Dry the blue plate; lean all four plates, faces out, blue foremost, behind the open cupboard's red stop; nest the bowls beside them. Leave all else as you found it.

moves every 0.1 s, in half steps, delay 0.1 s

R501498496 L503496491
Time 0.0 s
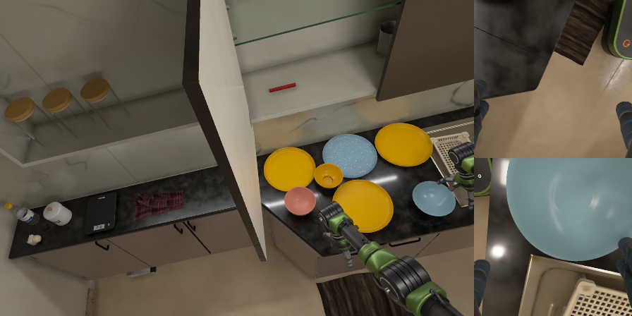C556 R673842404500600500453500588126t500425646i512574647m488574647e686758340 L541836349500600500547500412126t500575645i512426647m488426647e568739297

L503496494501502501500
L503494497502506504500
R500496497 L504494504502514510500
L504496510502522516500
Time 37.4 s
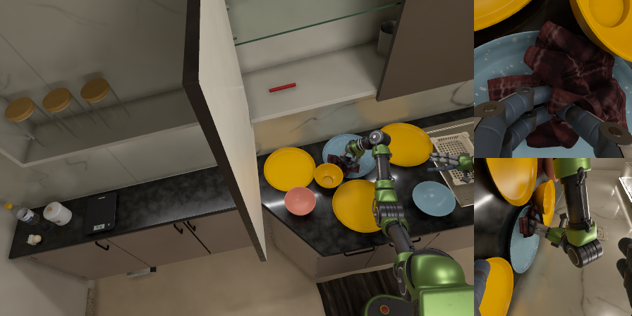C556 R651820431406523524473404488126t500425646i512574647m488574647e698835341 L575860462476596487412484545000t500507645i512492645m488494647e595824377

L608508523509510476500
L604508544518510473500
L594508564528508471500
L580510576533506471500
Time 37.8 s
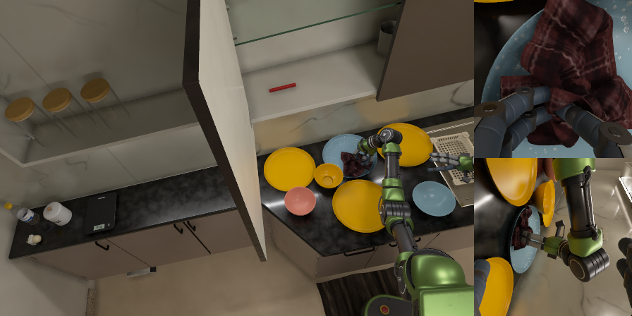C556 R651820430406523524473404488126t500425646i512574647m488574647e698835341 L590861465486599492413492549000t500507645i512492646m488494647e601823377

L560508585539504471500
L538508591542502473500
L508506596545500479500
L481504598546496483500
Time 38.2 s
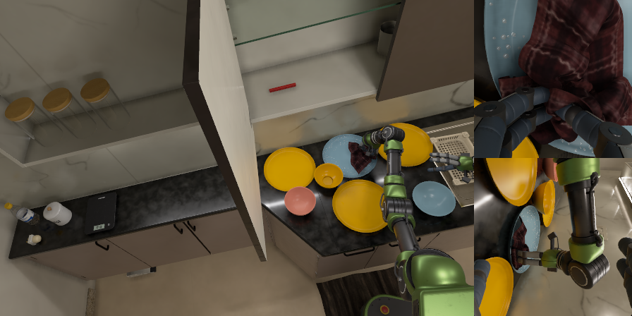C556 R651820430406523524474404488126t500425646i512574647m488574647e698835341 L602861481502599514413495550000t500507645i512492645m488494647e602819379

L450504593545492488500
L426504587541488492500
L404504569534486499500
L390502552526486505500
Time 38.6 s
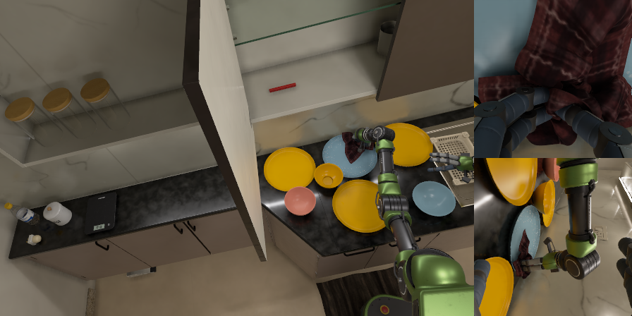C556 R651820431406523524474404488126t500425646i512574647m488574647e698835341 L594861496507593537411489544000t500507645i512492645m488494647e598817381

L379504529514484511500
L376504506503484517500
L378504481493482521500
L384504462484484523500
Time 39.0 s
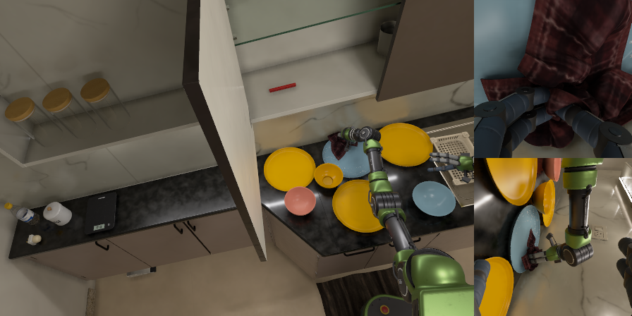C556 R651820431406523524473404488126t500425646i512574647m488574647e698835341 L576860501498590544408481535000t500507645i512492645m488494647e592814384

L405504454481486520500
L430504458482490516500
L458504469486494512500
hold
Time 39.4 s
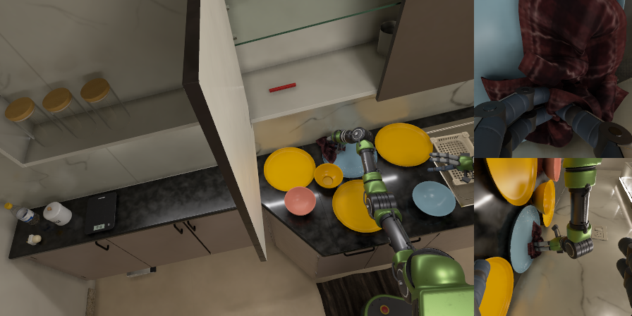C556 R651820431406523524473404488126t500425646i512574647m488574647e698835341 L561861495486592536408474531000t500507645i512492645m488494647e587814383

hold
L493504493499498501500
hold
hold
L491504486494498503500
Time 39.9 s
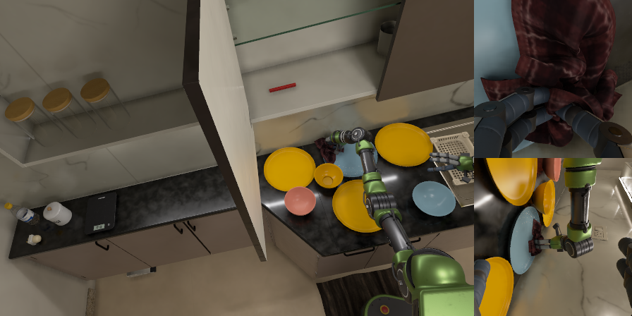C556 R651821431406523524474404488126t500425646i512574647m488574647e698835341 L560861494484593534409473531000t500507645i512492645m488494647e587814383

L484504474487496507500
L476504453478496512500
L470504433466494515500
L472504413459494517500
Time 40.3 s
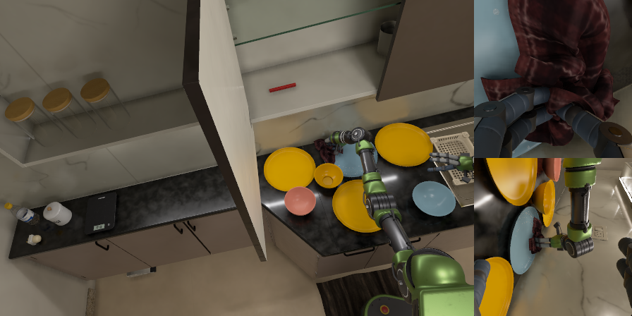C556 R651821431406523524474404488126t500425646i512574647m488574647e698835341 L558861491481594529409472531000t500507645i512492645m488494647e587815383

L480502401454494517500
L496502394451496517500
L513500391449498515500
L535500390451500511500
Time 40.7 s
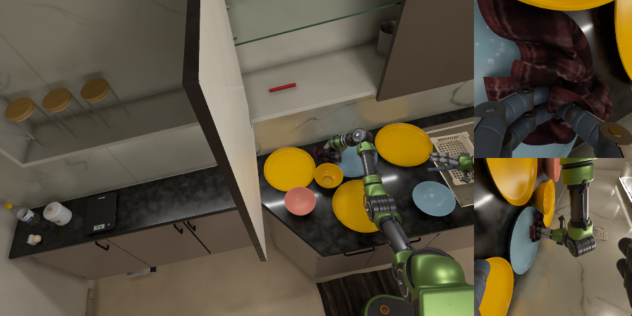C556 R651821431406523524473404488126t500425646i512574647m488574647e698835341 L555861477472596507411472535000t500507645i512492645m488494647e588818381

L557500394451500506500
L578500403455502501500
L597500415460506495500
L611500435469508489500
